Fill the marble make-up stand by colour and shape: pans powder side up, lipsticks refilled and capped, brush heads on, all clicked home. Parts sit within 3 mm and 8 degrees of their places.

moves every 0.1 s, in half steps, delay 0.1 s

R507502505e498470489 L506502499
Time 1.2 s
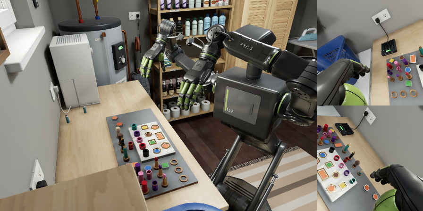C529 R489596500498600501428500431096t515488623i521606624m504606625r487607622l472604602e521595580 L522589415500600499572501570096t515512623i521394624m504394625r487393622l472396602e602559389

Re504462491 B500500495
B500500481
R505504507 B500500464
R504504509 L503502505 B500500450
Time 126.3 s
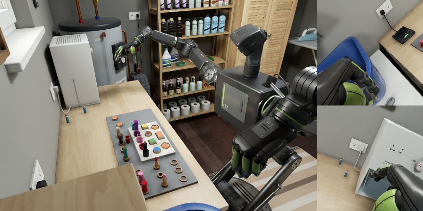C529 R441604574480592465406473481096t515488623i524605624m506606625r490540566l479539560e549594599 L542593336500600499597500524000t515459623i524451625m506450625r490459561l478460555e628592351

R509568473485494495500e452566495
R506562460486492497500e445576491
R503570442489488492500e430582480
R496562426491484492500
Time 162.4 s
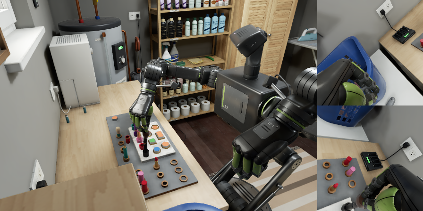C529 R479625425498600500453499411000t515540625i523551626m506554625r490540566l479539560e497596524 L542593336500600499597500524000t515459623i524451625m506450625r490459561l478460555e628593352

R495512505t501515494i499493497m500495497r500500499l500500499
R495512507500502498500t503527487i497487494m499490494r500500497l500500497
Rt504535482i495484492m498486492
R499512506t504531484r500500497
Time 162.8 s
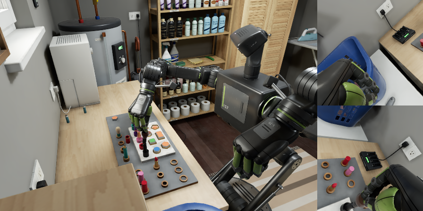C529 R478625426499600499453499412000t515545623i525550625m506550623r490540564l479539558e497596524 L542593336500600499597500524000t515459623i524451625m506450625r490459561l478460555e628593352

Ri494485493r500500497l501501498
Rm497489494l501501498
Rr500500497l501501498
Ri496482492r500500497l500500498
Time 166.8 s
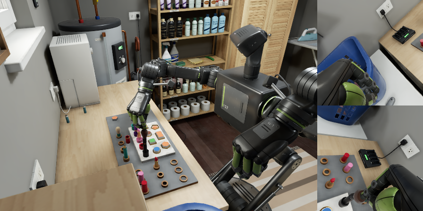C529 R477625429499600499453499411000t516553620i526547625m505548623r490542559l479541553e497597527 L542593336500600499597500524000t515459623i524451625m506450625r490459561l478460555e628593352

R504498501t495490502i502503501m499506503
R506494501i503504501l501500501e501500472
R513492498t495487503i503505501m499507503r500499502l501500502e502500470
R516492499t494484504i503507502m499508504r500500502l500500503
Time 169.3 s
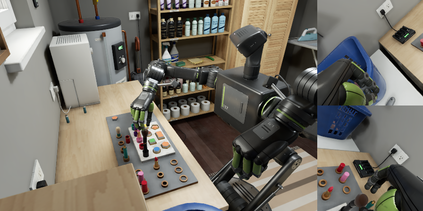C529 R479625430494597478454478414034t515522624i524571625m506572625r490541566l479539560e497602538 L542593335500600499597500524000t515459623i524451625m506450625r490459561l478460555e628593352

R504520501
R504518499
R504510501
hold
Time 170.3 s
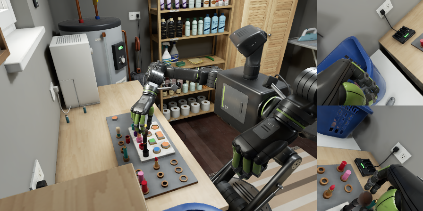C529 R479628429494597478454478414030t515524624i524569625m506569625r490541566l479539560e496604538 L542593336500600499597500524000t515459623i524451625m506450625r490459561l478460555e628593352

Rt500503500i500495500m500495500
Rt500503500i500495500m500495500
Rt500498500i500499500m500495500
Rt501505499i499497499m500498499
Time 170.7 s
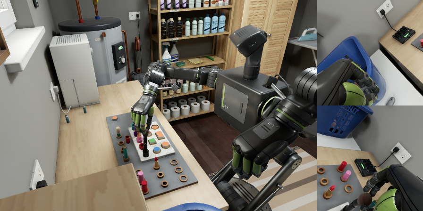C529 R479628429494597478454478414023t515526624i524564626m506564625r490541566l479539560e496604538 L542593336500600499597500524000t515459623i524451625m506450625r490459561l478460555e628593352

Rt502517495i499493497m500494497r500500498l500500498
Rt503528491i498488496m499491495r500500497
Rt503528491i498487496m499489495l501500497
Ri498486495m499488495r500500497l501501497
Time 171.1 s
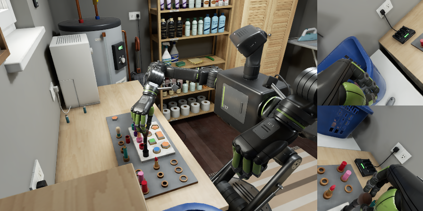C529 R479628429494597478454478414019t515529623i524563625m506563625r490541564l479539558e496604538 L542593336500600499597500524000t515459623i524451625m506450625r490459561l478460555e628593352

Ri498484495m500487495r500500497
Rt502521493i498486496m500489496l500500497
Rt501517495i498489497m500491497r499500497l500500498
R502502500506500499500l500500498
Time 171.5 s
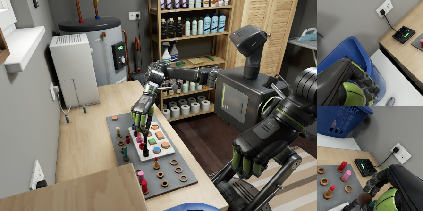C529 R479628429494597478454478414019t515529624i524563626m506562625r491540561l479539555e496604538 L542593336500600499597500524000t515459623i524451625m506450625r490459561l478460555e628593352

R503502496513500496500t501519494i498488496m500491496r500501497l500501498
R502502492517500495500l500501498
R502502490519500496500t502522493r500501498
R502502490519500496500t502524491i498487495m499489495r499501498l500501499
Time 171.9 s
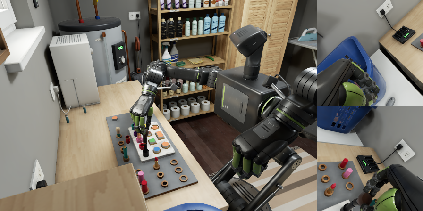C529 R478628428496599488453488413019t515528624i524563625m507562625r490541558l479540552e496602533 L542593336500600499597500524000t515459623i524451625m506450625r490459561l478460555e628593352

R502502492519500496500t502527490i498485495m499488495
R503504496515500497500r500501499l500501499
R504504501507500497500i498486495r500501499
hold
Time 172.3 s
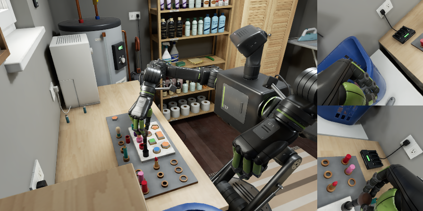C529 R478628426498600500453499412018t514529624i524562625m506562625r490542556l478541551e497598525 L542593335500600499597500524000t515459623i524451625m506450625r490459561l478460555e628593352

hold
hold
R500506502501500494500
R496508501502500490500
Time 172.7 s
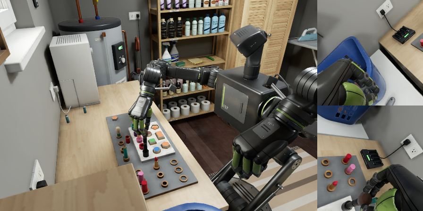C529 R478628426499600500453500412018t514529624i524562625m506562625r490543556l478542551e497598524 L542593336500600499597500524000t515459623i524451625m506450625r490459561l478460555e628593352

R498514502
R501520504
R503526507
R501532506502500498500
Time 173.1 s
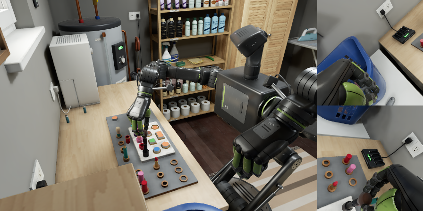C529 R477628426503600500453502412018t514529624i524562625m506562625r490543556l478542551e497598523 L542593336500600499597500524000t515459623i524451625m506450625r490459561l478460555e628593352

R501538504
R501542504
Re498520477
hold
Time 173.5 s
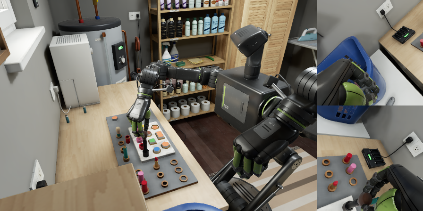C529 R477629426503600500453501412018t513528624i524562625m506562625r490543556l478542551e496600523 L542593336500600499597500524000t515459623i524451625m506450625r490459561l478460555e628593352

hold
hold
R503516505
R507502503t503521494i498490497m500491496
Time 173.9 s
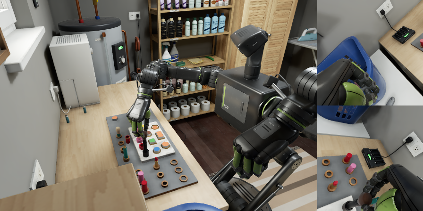C529 R477629426503600500453502412018t513528624i524562625m506562625r490543556l478542551e497598524 L542593336500600499597500524000t515459623i524451625m506450625r490459561l478460555e628593352

R507500503t501507499i499497499m500497499
Rt500499500i500501500m500501500
Rt500497500i500503500m500503500
R505502505t500495500i500505500m500505500
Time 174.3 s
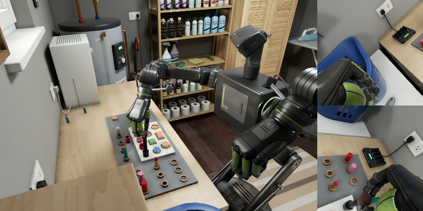C529 R477629426504600502453503412021t513527624i524563625m506563625r490543556l478542551e497598523 L542593335500600499597500524000t515459623i524451625m506450625r490459561l478460555e628593352

Rt501494500i500508500m500509500r500500503l500499504
Rt501496500i500507500r500499503l500499503
Rt501499500i500504500m500504500r500498507l501498506
Rr500499504l500500503
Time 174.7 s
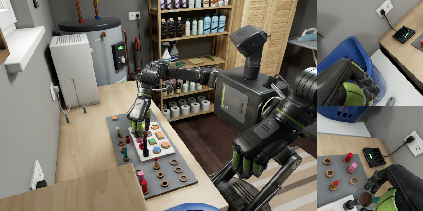C529 R477629426503600502453503412035t514521624i524571625m506572625r490542558l478541554e497598523 L542593336500600499597500524000t515459623i524451625m506450625r490459561l478460555e628593352

Rt501501500l500500503
Rr500500502l500500502
hold
Rr500500502
Rr500500502l501500501
R504496503
R504478503
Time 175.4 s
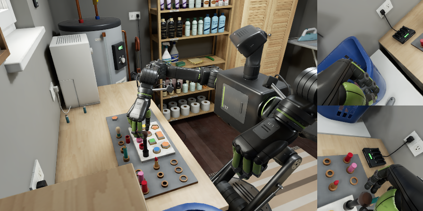C529 R477629426503600502453503412034t515522624i524571625m506572625r490541564l478540558e497598523 L542593336500600499597500524000t515459623i524451625m506450625r490459561l478460555e628593352

R505462497r500499501l500499501
R504468470500504502500t500506499i499497499m500498499l500499500
R502488439500506502500t500502500i500498500m500498500l500500501
R501516419500506502500t501507499i499497500m500497500r500500499l500500499
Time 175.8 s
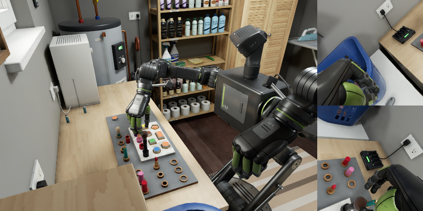C529 R477623423503600501451503413033t515523624i524571625m506571625r490540566l479539559e498595519 L542593336500600499597500524000t515459623i524451625m506450625r490459561l478460555e628593352

R500534414499506504500t500499501i500500501m500499501r500500501l501500500
R500546416499506504500t500506499i500498499m500498499r500500499
R504554425497506504500t500497501i500501500m500500501r500500501l500500501
R508568447497506504500e529544414
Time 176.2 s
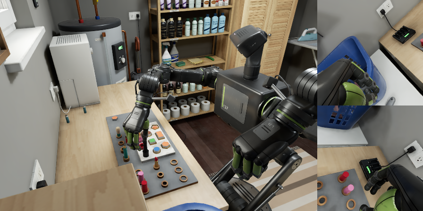C529 R476629403501600502448502415027t515527624i523569625m506569625r490540566l479539559e502596500 L542593335500600499597500524000t515459623i524451625m506450625r490459561l478460555e628593352

R508578469499506504500i500501501m500501501e523548435
R504566489e517548454
R508548502498500502500
R511524504
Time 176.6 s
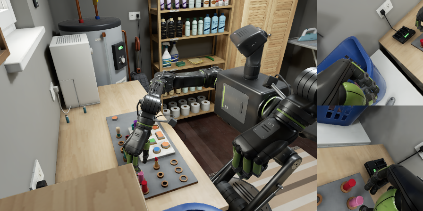C529 R475643394500600501444501417029t515525625i523569626m506569626r490540566l478539560e504602492 L542593335500600499597500524000t515459623i524451625m506450625r490459561l478460555e628593352

hold
hold
hold
hold
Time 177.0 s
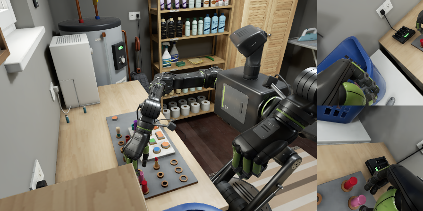C529 R474646394499600500443500418029t515525625i523569626m506569626r490540566l478539560e504604493 L542593336500600499597500524000t515459623i524451625m506450625r490459561l478460555e628593352

hold
R517500505
hold
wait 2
R514520503
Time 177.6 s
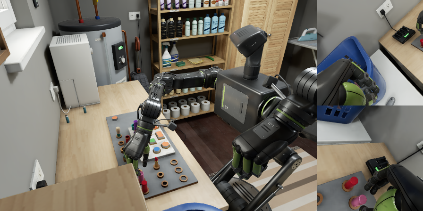C529 R475646394499600500443500418029t515525625i523569626m506569626r490540566l478539560e503604493 L542593336500600499597500524000t515459623i524451625m506450625r490459561l478460555e628593352

R512538502t500506500i500494500m500494500
R512540502
R511530504t500506500i500494500m500494500
R513516505t500505500i500494500m500494500
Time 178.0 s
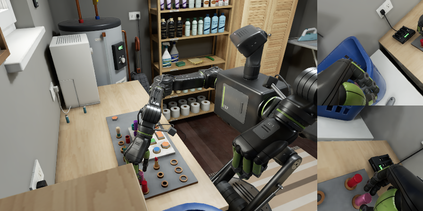C529 R475652394499600500444500417021t515528625i524565626m506565626r490540566l478539560e503607493 L542593335500600499597500524000t515459623i524451625m506450625r490459561l478460555e628593352

R513504505500498502500t500505500i500494500m500494500
Rt499500500i500494500m500494500
Rt500505499i500497499m500498499
Rt501512496i499496498m500496497r500501498l501500498
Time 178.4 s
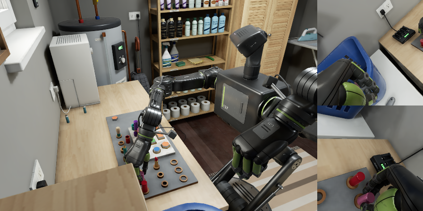C529 R475654394499600500444499417014t515531625i524560626m506560626r490540566l478539560e503608493 L542593336500600499597500524000t515459623i524451625m506450625r490459561l478460555e628593352

Rt502519494i499494497m500494496r500500497
Rt502519493i498492497m500492496l501501497
Rt501518494i498491497m499491496r500500497l501500497
R513486505r500500497
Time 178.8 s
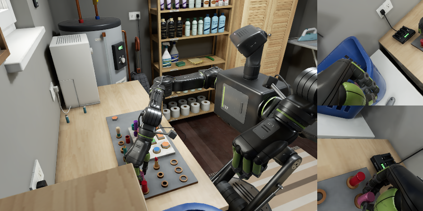C529 R475655394499600500444499417012t516533624i524560626m507560625r490540564l479539558e503608493 L542593335500600499597500524000t515459623i524451625m506450625r490459561l478460555e628593352

R513464505r500500497l500500498
R514436503i499490497r500500497l500500498
R518414503500496500500
R522400502500494500500r500501497l500501498e531462455
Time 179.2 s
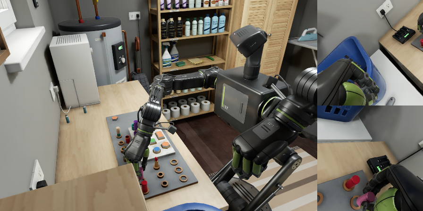C529 R474647394499600500443499418012t516533624i524560626m506560625r490540561l479539555e504605493 L542593336500600499597500524000t515459623i524451625m506450625r490459561l478460555e628593352

R524398503
R522400514502494500500
R518408534502494500500r499501498l500501498
R511430561500496502500
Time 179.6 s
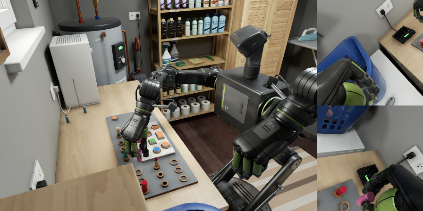C529 R475624395499600500443500418011t516533624i525559626m506560625r490541558l479540553e507593491 L542593335500600499597500524000t515459623i524451625m506450625r490459561l478460555e628593352

R501460588500498502500
R499486602500498500500r500502499l500501499e473510558
R500500604e475516566
R498506604e479522567
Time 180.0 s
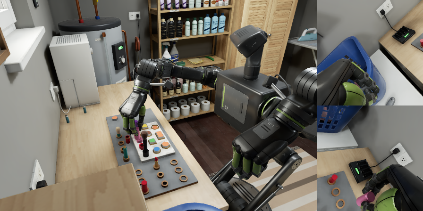C529 R473614412499600500443499418011t516533624i525559626m506560625r490542556l478541551e502589507 L542593336500600499597500524000t515459623i524451625m506450625r490459561l478460555e628593352

R496508605e483528568
R492510606500500500500e487528567
R492512606
R492528594
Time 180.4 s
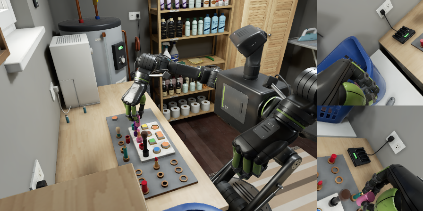C529 R471616434498600500444499417011t516533624i525559626m506560625r490543556l478542551e499591530 L542593335500600499597500524000t515459623i524451625m506450625r490459561l478460555e628593352

R496552573
R499564545
R501556518
R503536505
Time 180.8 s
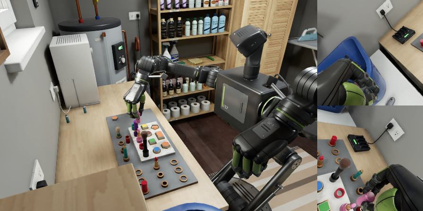C529 R470625450499600500444499417011t516533624i525559626m506560625r490543556l478542551e499599546 L542593336500600499597500524000t515459623i524451625m506450625r490459561l478460555e628593352

R504516501
hold
Ri497490496
hold
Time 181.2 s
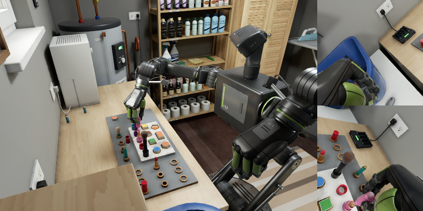C529 R470630450499600500444499417011t516533624i525559626m506560625r490543556l478542551e499601547 L542593335500600499597500524000t515459623i524451625m506450625r490459561l478460555e628593352

hold
hold
R501500504
hold
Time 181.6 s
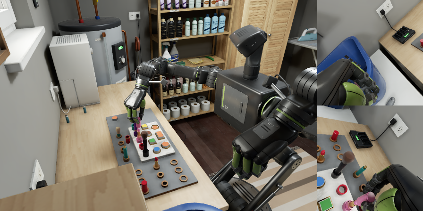C529 R470630450499600500444500417012t515533624i523560625m506560625r490543556l478542551e499601546 L542593336500600499597500524000t515459623i524451625m506450625r490459561l478460555e628593352

hold
hold
R504508503496500497500
R502518502494500497500
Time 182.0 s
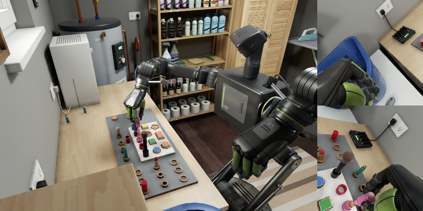C529 R469630450499600500444499417012t515533624i523560625m506560625r490543556l478542551e499601547 L542593336500600499597500524000t515459623i524451625m506450625r490459561l478460555e628593352

R502524502
R503526505
R504530503
R504536503
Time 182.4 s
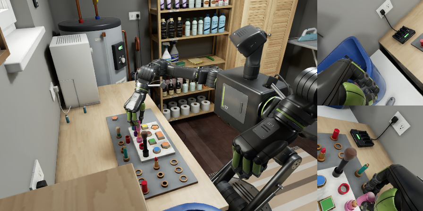C529 R469636450500600498444498417012t515533624i523560625m506560625r490543556l478542551e498604548 L542593336500600499597500524000t515459623i524451625m506450625r490459561l478460555e628593352

R503536505e492522478
R503530505e492516476
R504518503
R504506503
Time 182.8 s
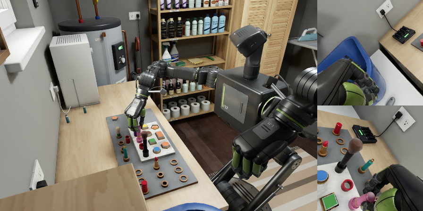C529 R469643451500600498444498417011t515533624i523559625m506560625r490543556l478542551e498607549 L542593336500600499597500524000t515459623i524451625m506450625r490459561l478460555e628593352

hold
Rm501492497
Rt501513496i499492497m500494498
R504502503t500504499i500497499m500498499
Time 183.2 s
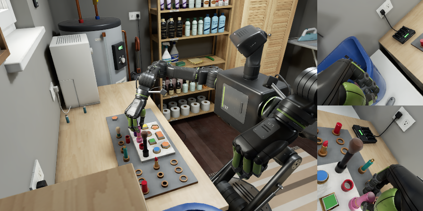C529 R469642450500600498444498417012t515533624i523559625m506560625r490543556l478542551e498607549 L542593336500600499597500524000t515459623i524451625m506450625r490459561l478460555e628593352

R504500503t500499500i500501500m499501500
Rt500497500i499503500m499503500
Rt500496500i500505500m500505500
Rt500493500i500509500m500508500r500498504l500498504
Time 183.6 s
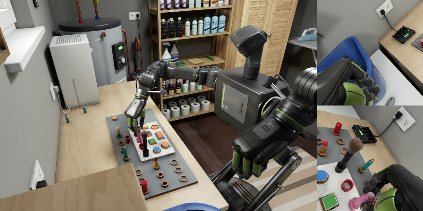C529 R469642450500600498444498417016t515530624i523562625m505562625r490543556l478542551e498607549 L542593336500600499597500524000t515459623i524451625m506450625r490459561l478460555e628593352

R504496503i500507500m501506500r500499503l500499503
R504476503t500497500i500504500r500498507l501498506
R504458503t500507500i500495500m501495500r500499508l501498506
R504464503502500500500t500507500i500495500m500495500
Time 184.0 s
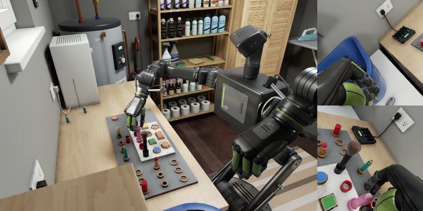C529 R469639450500600498444498417029t515525624i524569625m506569625r490541561l478540555e498606549 L542593336500600499597500524000t515459623i524451625m506450625r490459561l478460555e628593352

R506480503504500503500t500506500i500495500m500495500
R504492501t500505500i500495500m500495500r500500501
Rt500504500i500495500m500495500
R504500503t500505500i500495500m500495500
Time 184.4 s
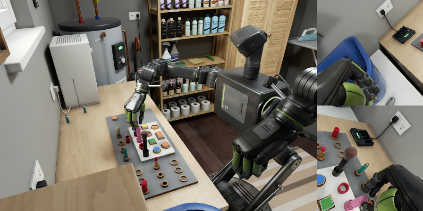C529 R469635450499600500444499417014t515533625i524562626m506562625r490541566l479539559e498604547 L542593336500600499597500524000t515459623i524451625m506450625r490459561l478460555e628593352

Rt500505500i500494500m500495500
Rt500505500i500495500m500495500
R504502503t500505500i500494500m500495500
R504510503t500505500i500494500m500494500
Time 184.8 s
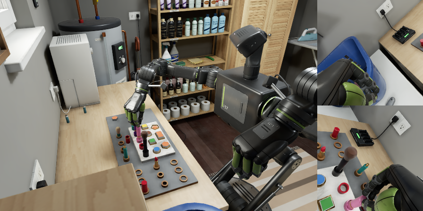C529 R469635450499600500444499417002t515538625i524556626m506556626r490541566l479539559e498604547 L542593336500600499597500524000t515459623i524451625m506450625r490459561l478460555e628593352

R504520503t500503499i500497499m500498499
R503524505t500509497i499495498m500495498r500500498l500501499
R503526505t501515495i498493497m499493497r500500497l501500497
R504534503t502516494i498491497m499492497l501501497
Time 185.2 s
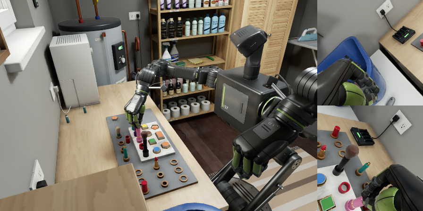C529 R469637450498600499444498417000t515543624i524552625m506552625r490541565l478539559e498605548 L542593336500600499597500524000t515459623i524451625m506450625r490459561l478460555e628593352

R501540504t502514495i498492497m499494497r500500497
R501542504t502507497i499495498m500497498r500500497l501500498
R499540504t502506498i499496499m500497499l500501498
R501524504r500501498
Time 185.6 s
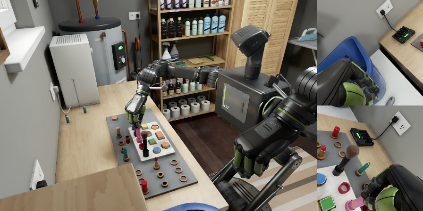C529 R469637450497600498444497417000t514544624i524551625m506551625r490541562l479539556e498606548 L543593336500600499597500524000t515459623i524451625m506450625r490459561l478460555e628593352

R501506504
R504488503e494494470
R506476503t501508497i498497498m500498499
R507476505t501507498
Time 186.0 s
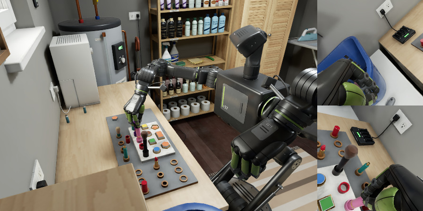C529 R468636450499600500444499417000t515543624i524550626m506550625r490541560l479540554e498604547 L541593335500600499597500524000t515459623i524451625m506450625r490459561l478460555e628593352

Rt501509497i498496498m500496498
Rt501510497
Rt501511496i499495498m500495498r500500499l500500499
Rt501511496i499494498m500494497r500500498
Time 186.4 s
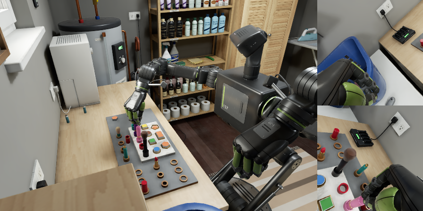C529 R469634451499600500444499417000t515544624i523551625m506551625r490541560l479540554e499603547 L542593336500600499597500524000t515459623i524451625m506450625r490459561l478460555e628593352

Rt502512495i498493497r500501498
Rt502513494i498493497m499493496r499501498l500501499
R502494502500496500500t501510496i498495498m499496497r500500499
R495484505500492500500t501498499i501505501m499506500r500500502l500500502
